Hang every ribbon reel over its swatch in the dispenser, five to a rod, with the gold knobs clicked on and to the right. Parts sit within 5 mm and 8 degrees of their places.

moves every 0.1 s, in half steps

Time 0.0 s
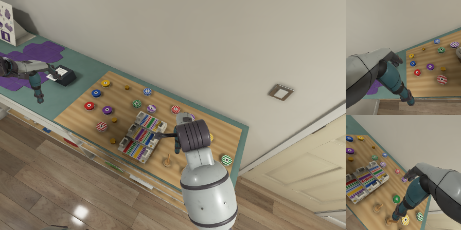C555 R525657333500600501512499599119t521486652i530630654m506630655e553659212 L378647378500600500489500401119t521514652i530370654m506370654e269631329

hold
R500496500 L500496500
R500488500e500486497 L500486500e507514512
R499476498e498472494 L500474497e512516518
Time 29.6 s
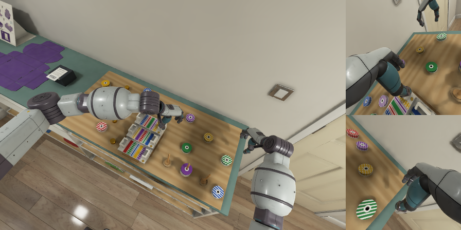C555 R627704350500600501511499599073t522511654i530604654m505605655e583667221 L518691368499600500417499445074t522489653i530395655m506395654e383656356

L449514609502486499500e457494502
L449514609502488499500
L451514609502488499500
L450516611500488500500
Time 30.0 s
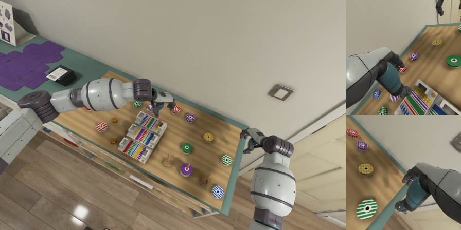C555 R627704350500600501511499599073t522511654i530604654m505605655e583667221 L508694390500600500422500438074t522489653i530395655m506395654e375655356

L452520610500488500500
L451528609500488500500e480496500
L452534606502488499500e485498500
L452534606503488501500e491500500
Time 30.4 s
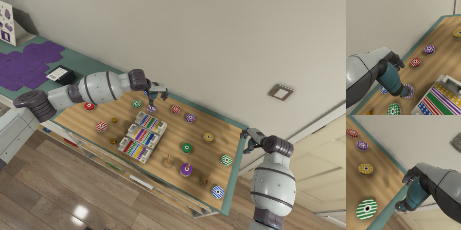C555 R627704350500600500511500599073t522511654i530604654m505605655e583667221 L497700414499600500428499431074t522489653i530395655m506395654e371655356

L452536606503488501500e497504499
L454536605502488499500e504502498
L452538606502488499500e508502498
L452536606502488499500e515500500
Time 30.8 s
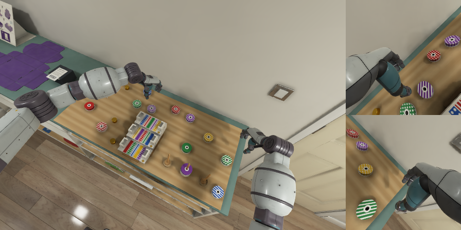C555 R627703350500600501511499599073t522511654i530604654m505605655e583667221 L487707436499600500434499425074t522489653i530395655m506395654e372655356

L453542603502488499500
L456544600502488499500
L464546585503490501500
L475550560503494501500
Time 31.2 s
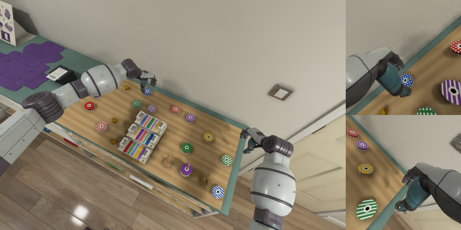C555 R627704350500600500511500599073t522511654i530604654m505605655e583667221 L479715452499600499439499421074t522489653i530395655m506395654e378656356

L488542532
hold
L501504502
hold
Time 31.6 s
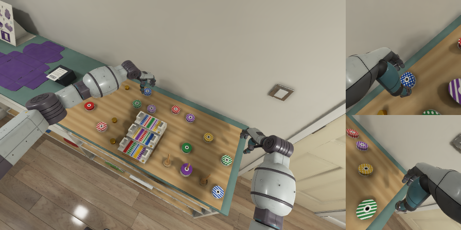C555 R627704350500600501511500599073t522511654i530604654m505605655e583667221 L477720457499600500439500421074t522489653i530395655m506395654e382657356

hold
hold
hold
L501522497t500497500i500503500m500503500
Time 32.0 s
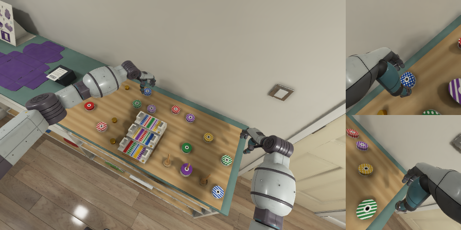C555 R627704350500600500511500599073t522511654i530604654m505605655e583667221 L477720457499600500439500420073t522489653i530395655m506395654e381657355

L501542497t500493500i500507500m500507500
L501548497t500490500i500510500m500510500
L501530502t500499500i500501500m500501500
L502514499t500487499i500508499m500504499
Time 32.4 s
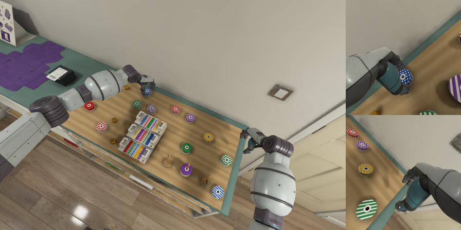C555 R627704350500600500511500599073t522511654i530604654m505605655e583667221 L477728457499600500439500420060t522482653i530402655m506402654e383661354

Lt500501500i500502500m500502500
Lt500497500i500505500m500505500
L500496500t500494499i500505500m500501500
L502480499t502476496i500513498m500505499e492486506
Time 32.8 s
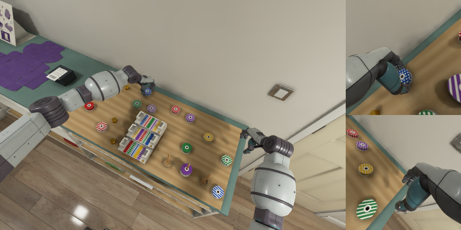C555 R627704350500600500511500599073t522511654i530604654m505605655e583667221 L477728456499600500439500420053t521479653i530406655m506405654e383661354

L504458494t503463490i499521495m500510497
L512438479t503467492i499520495
L523434459500504500500t502472494i499520496
L539440431500506500500t502477495i500517497m501509498
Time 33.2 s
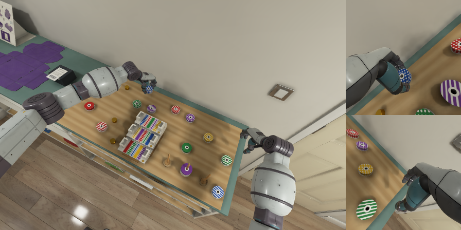C555 R627704350500600500511500599073t522511654i530604654m505605655e583667221 L481716451499600501438500421050t521476653i530406654m505405654e379657356

L550454413498508501500t501481497i500513498m501507499
L556466402498510501500t501486498i500510499m500505500e482496499
L559466400498512501500t501489499i499508499m500504500e489494501
L559466400497512499500t501491499i499506499m500503499e496496502
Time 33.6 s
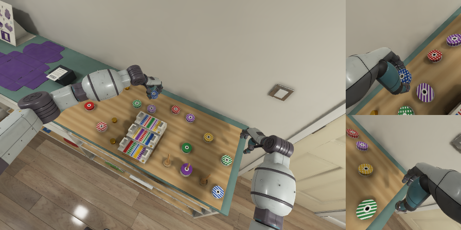C555 R627704350500600501511500599073t522511654i530604654m505605655e583667221 L492708431499600501433500426051t521478653i530406655m506405655e375656356

L559468400497510499500t501493499i499505499m500502499e504500500
L558468401498510501500t501494499i500504499e511498499
L559464400498510501500t500493499e516496501
L559468398498510501500t500489498i500507499m500504499e521498502
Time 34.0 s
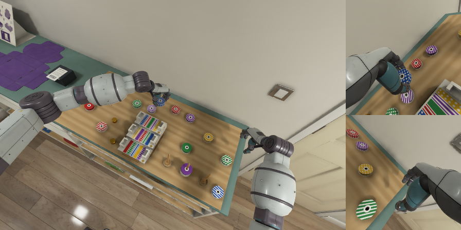C555 R627704350500600500511500599073t522511654i530604654m505605655e583667221 L503702412499600501428500430052t522478653i530406654m506405654e376656356

L559470398498510501500t501484498i500510499m500505499e525500502
L559466400500510500500t501482497i500512499m501506499e531496501
L559470400500510500500e535496499
L560478397497510499500t501484497i499511498e541500499
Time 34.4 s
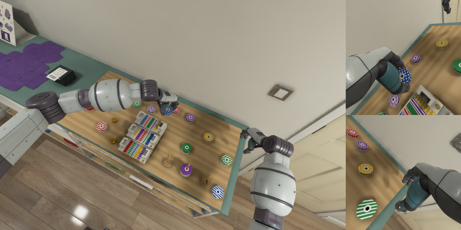C555 R627704350500600500511500599073t522511654i530604654m505605655e583667221 L515696391499600501424500435051t521477653i531407655m506405654e382656356

L560484397497510499500t501486498i499509498m500505499e545502497
L560488397498512501500t501488498i499508498
L562488396500512500500t501489498i499507499m500504499
L562486396500510500500
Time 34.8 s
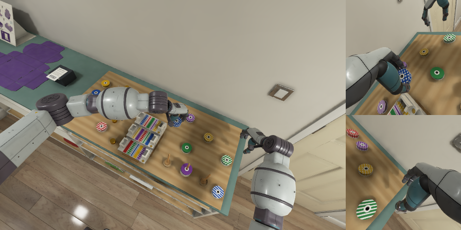C555 R627704350500600500511500599073t522511654i530604654m505605655e583667221 L528693371500600501419500441051t521478653i530406654m506405654e392657355

L560488395500510500500t501487498i500508499e560502492
L558486396498510501500t501485498i500509499m500505499e562496491
L560488395498512501500i500510499e565498488
L560488397498510501500e569500483
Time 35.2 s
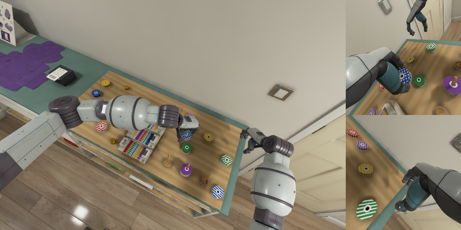C555 R627704350500600500511500599073t522511654i530604654m505605655e583667221 L540690350499600500415500447051t522477653i530406655m506405654e404657353

L560488397500510500500e570500481
L560486397499510498500t501487498i499509498e572498480
L561488395499512498500t501488498i499508498m501504499e573498477
L560488395500510500500i499507499
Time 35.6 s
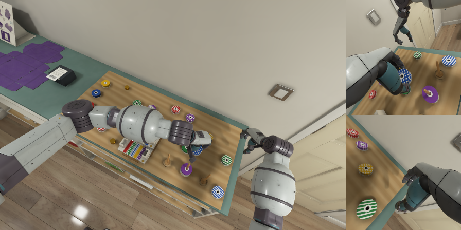C555 R627704350500600500511500599073t522511654i530604654m505605655e583667221 L552688329500600500412500453051t522478653i530406654m506405654e418656349

L560488395500510500500
L560490397500510500500t501486498i500509499m500505499
L558498401500510500500t501485498e574496464
L547502416500508500500e560484472
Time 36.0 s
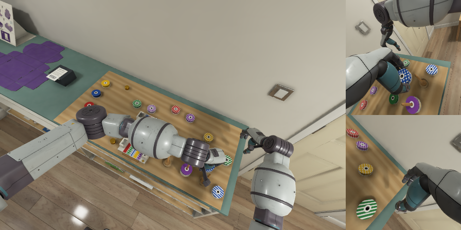C555 R627704350500600500511500599073t522511654i530604654m505605655e583667221 L564687309499600501409499459051t522477653i530406655m506405654e434656342

L535506438499506498500t501486498e541464488
L518506467499504498500e520468500
hold
L498502501t500488498
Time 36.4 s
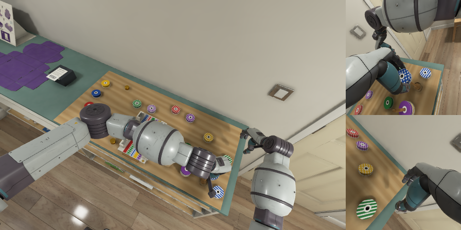C555 R627704350500600500511500599073t522511654i530604654m505605655e583667221 L567688303500600501408500461051t522477653i530406655m506405654e440651341

hold
hold
L500516500e497490503
L500530500e497494503
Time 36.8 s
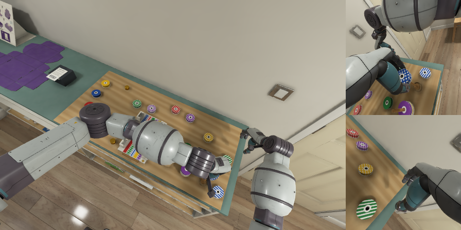C555 R627704350500600501511500599073t522511654i530604654m505605655e583667221 L567689303500600500408500461051t521478653i530407655m506405654e440650341

L499544503e496508500
L500552500e496524495
L500570500
L500588500
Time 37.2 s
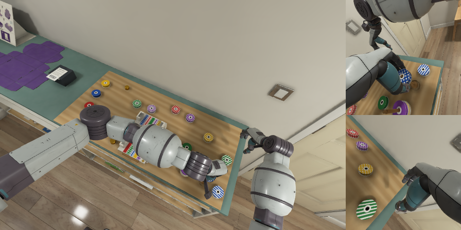C555 R627704350500600501511500599073t522511654i530604654m505605655e583667221 L567701303500600500408500461051t521478653i530407655m506405654e438654340

L500602500
L500600500e491548484
L500584500e492536488
L500562500
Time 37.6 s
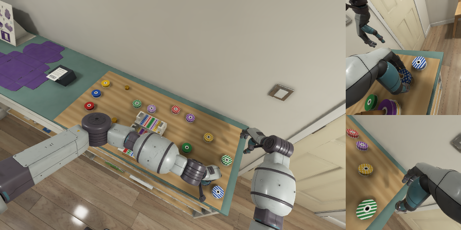C555 R627704350500600501511500599073t522511654i530604654m505605655e583667221 L568720303500600500408500461051t521478653i530407655m506405654e437663337

L499536498
L499512498t501488499i499508499
hold
Lm500504500
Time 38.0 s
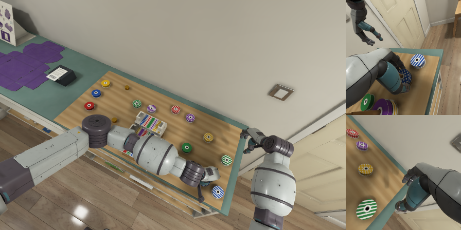C555 R627704350500600501511500599073t522511654i530604654m505605655e583667221 L567723303500600500408500461051t521478653i530407655m506406654e436666336

hold
Lt501494499i500504499m500502499
L500502500t500501500i500501500m500500499
L500504500i500499500
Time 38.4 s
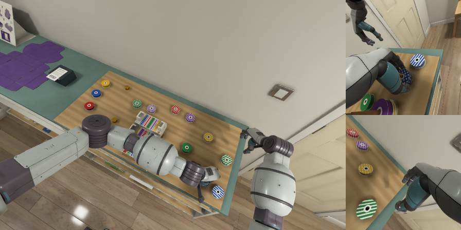C555 R627704350500600500511500599073t522511654i530604654m505605655e583667221 L567723303500600500408500461053t521479653i530406655m505405654e436666336

Lm500499500
L500490500t500501500i500499500m500499500
L500472500i500498500m500498500
L501446502t500505500i500494500m500495500
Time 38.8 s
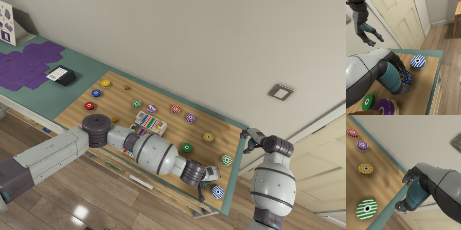C555 R627704350500600500511500599073t522511654i530604654m505605655e583667221 L567720303500600500408500461056t521480653i530404655m505403654e436666337

L500420500t500508500i500492500m500492500e509456516
L500398500t500508500i500492500m500492500e511442519
L500384500m500495501e513436518
R490500507 L495388503e509442516
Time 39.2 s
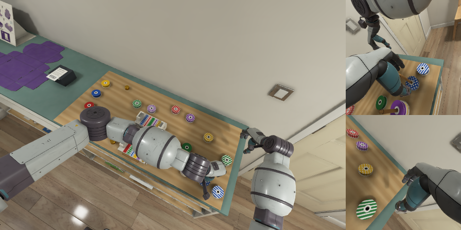C555 R627704350500600500511500599073t522511654i530604654m505605655e583667221 L567699303500600500408501461073t521489653i530396655m505395655e438656340

R471504522 L488398508e501448517
R442506542 L472424520501498502500e482462524
R419508559 L448452535501494502500e457476531
R407510570 L424476550500492500500e432492538
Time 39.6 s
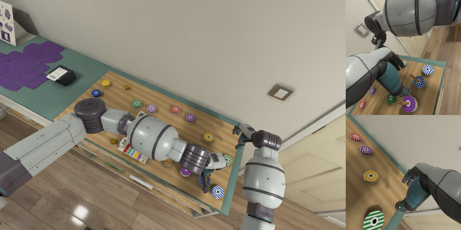C555 R615705358499600500511500599073t522511654i530604654m505605655e581669225 L560686307500600501409500459073t521489653i530395655m505395655e434648345

R402508574 L408492558498492501500e411502541
R399510573 L401504561498492501500e399508540
R399510573 L401508563498492501500e395508535
R403508571 L401508563501492502500e393506532
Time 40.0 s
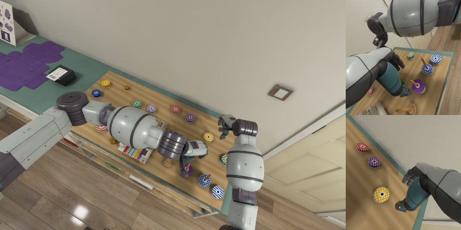C555 R597707371500600500511500599073t522511654i530604654m505605655e576673236 L543685318501600500411501455073t521489653i530395655m505395655e415649353

R403512571 L400508564501492502500e393504525
R401508572 L399508562501492502500e391502522
R401508572 L400508564498492501500e389502516
R400512570 L401516561498492501500e390504511
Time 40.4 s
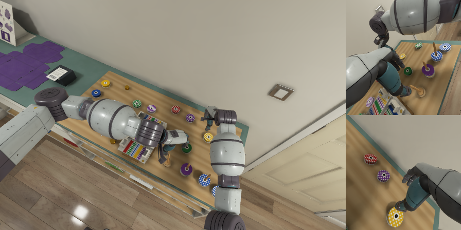C555 R578709386499600500511500599073t522511654i530604654m505605655e568675248 L523687331500600501414501450073t521489653i530395655m505395655e393650357

R401512572 L401518563499492503500e388504506
R403508571 L403518562501492502500e390500500
R403510571 L401518563500490500500e387500495
R402512569 L401520561498490501500e388500490
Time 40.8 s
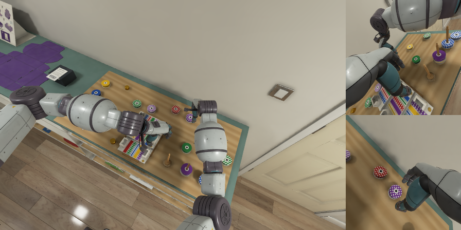C555 R556711402499600500511500599073t522511654i530604654m505605655e558677262 L500691344500600501417501444073t521489653i530395655m505395655e370650357

R399508573 L401520561498492501500e390498485
R403510571 L401520563501492502500e391492480
R406518568 L401522563501492502500e394492476
R420524557 L403520562500492500500e396490471
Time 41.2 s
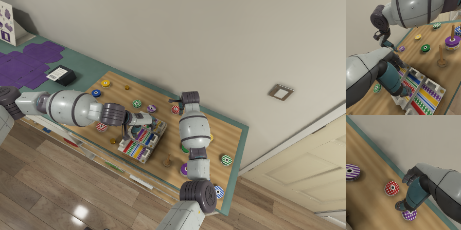C555 R536714416499600500511500599073t522511654i530604654m505605655e546676276 L480695357500600501420500440073t521489653i530395655m505395655e348649354

R443538539 L402522561500492500500e399490467
R470534521 L403520562500492500500e403486466
R488520508 L402520561498492501500e408484463
L402520561498490501500e411482460
